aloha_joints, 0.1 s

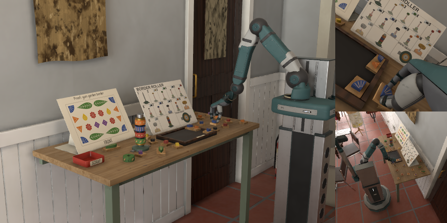R joints 81 34 134 -27 15, 151 -446 77, 17 -2 -99, -6 -100 1, 10, tips 15 28 125, 15 63 125, 7 44 68. Torso joints 736. Base. Camera 2115 893 674, -74 -64 -23, -66 75 0
[1.420, 0.600, 2.336, -0.466, 0.271, 0.11, 0.015, 0.028, 0.125, 0.015, 0.063, 0.125, 0.007, 0.044, 0.068, 0.736, 0.000, 0.000, 0.000]

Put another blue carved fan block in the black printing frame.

[1.420, 0.600, 2.336, -0.466, 0.271, 0.00, 0.015, 0.031, 0.124, 0.016, 0.059, 0.124, 0.007, 0.044, 0.069, 0.736, 0.008, 0.000, 0.000]
